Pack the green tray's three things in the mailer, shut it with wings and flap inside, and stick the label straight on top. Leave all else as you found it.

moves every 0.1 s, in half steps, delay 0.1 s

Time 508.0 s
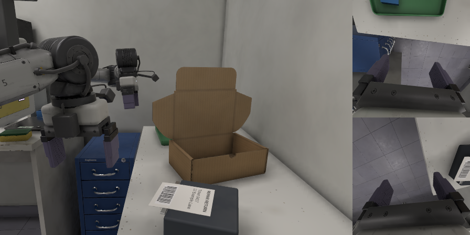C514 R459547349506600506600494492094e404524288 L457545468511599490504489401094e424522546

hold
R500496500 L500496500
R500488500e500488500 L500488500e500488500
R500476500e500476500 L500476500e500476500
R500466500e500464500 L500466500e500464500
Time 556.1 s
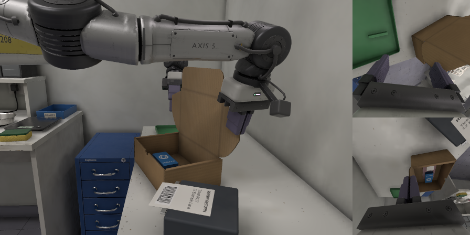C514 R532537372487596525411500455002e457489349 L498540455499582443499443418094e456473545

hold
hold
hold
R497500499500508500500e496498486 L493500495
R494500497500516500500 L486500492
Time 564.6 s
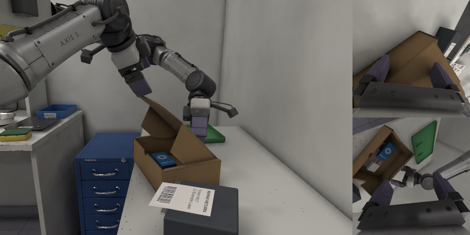C514 R478514399535574557485444581093e422517312 L516555401495579439494438421094e473491492

R489532497506500487500
R490540499507498489500
R496544500507498489500
R500546504507498489500
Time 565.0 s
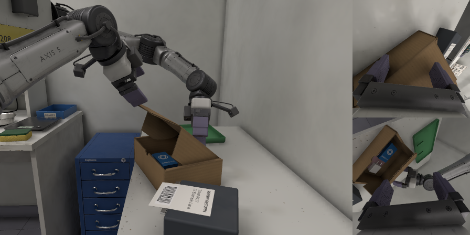C514 R476521397541570559481443580093e413521309 L517555402496579439493439421094e473490492

R509548511507498492500
R512546514
R515542514502498503500 L493502495499502503500
R516538512498498508500 L492506493
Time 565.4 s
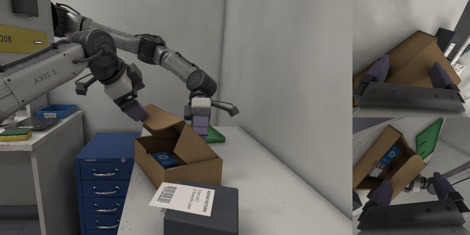C514 R477530398542568560480443579093e410525310 L517554402495579439493438422094e473491492

R515536510495498512500 L493512492
R514536508495498515500 L493518492500502500500
R511536507495498515500 L493522492
R508534507495498512500 L493524495
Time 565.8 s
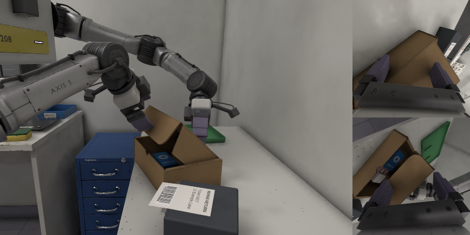C514 R480537400534575557486444582093e414526314 L517555401494578438492438422094e473492491

R502536503496498509500 L494528497
R497536499 L494530497e497510488
R492536498 L494530497
R491534496502500499500 L492528498
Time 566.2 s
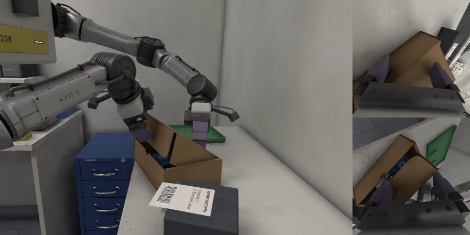C514 R480544400531577555488445583093e413528315 L517558401494578438491438422094e472494490

R489534497501500502500 L492524498
R486532496496498509500
R485524495487498526500
R485516495480500542500
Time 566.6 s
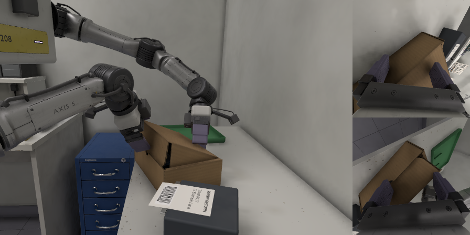C514 R477550398524581553492447585093e412528315 L517560401494578438491438422094e472495490

R486520496479500540500
R486526496483500531500
R488532495489500520500
R491536496494500513500
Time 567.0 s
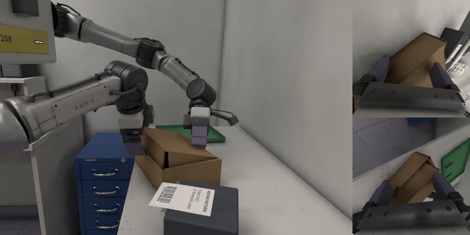C514 R475554397504590543503457590093e418527318 L516561401494579439491439421094e472495489

R494536497
R495534499
R497528499
R497524499
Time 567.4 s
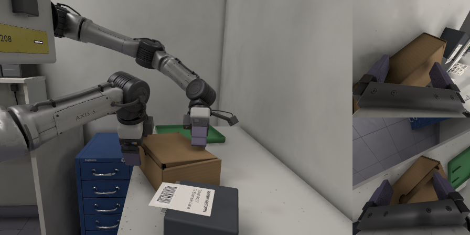C514 R474561397502590543504457590093e416529319 L516561401494579439491439421094e472495489

R497516499
R497510499
hold
hold
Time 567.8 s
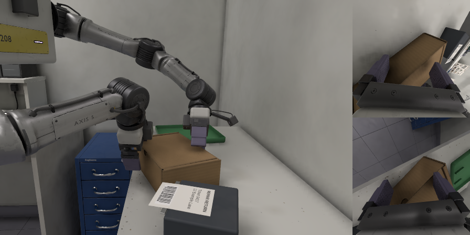C514 R474563397502590543504457590094e416529319 L516561401494579439491439421094e472495489

R494484497 L512486505499500503460
R490460494497502499460 L526470513501496502460
R489436488497514495460 L535448521510482501460
R489428481496528489460 L528436521523468503500e520412507
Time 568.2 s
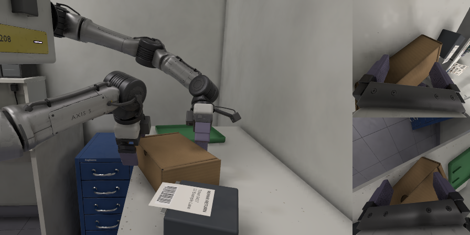C514 R472555396505591541507458591092e416527317 L520556403496581441496441420091e473491490

R492438470499542482460 L497434506528458505460e522376494
R496454461499552478460 L464442491530452504460
R503470450503560473460 L442456480527452503460
R510480441508566470460 L433470476526456501460
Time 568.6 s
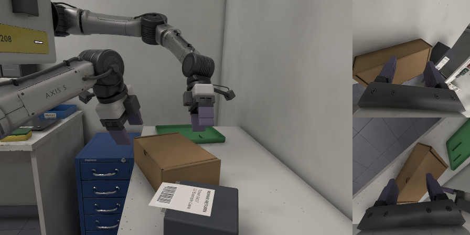C514 R472545388533588534532456584056e408526310 L515543402511591459525458413055e476465486

R516494431513568467466e425514470 L440484477519466501460e494434450
R520504426517566465500 L457494481512478500460e497480474
R523514424519566461500 L476502491505490501463e500506493
R524518426521564460500 L491502496
